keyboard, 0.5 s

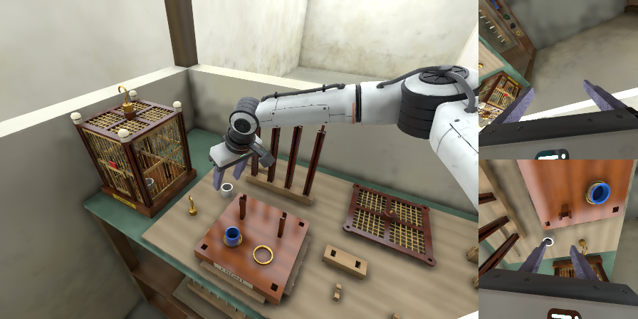R -37 450 495, -21 94 27, -79 1 -62, 62. L -461 159 -3, -36 86 35, -70 0 -71, 128. Base. Head -25 37. Camera 589, 0 60 80, 100 0 0

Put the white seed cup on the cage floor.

R> a4 f35 w59 i2 e8 j2
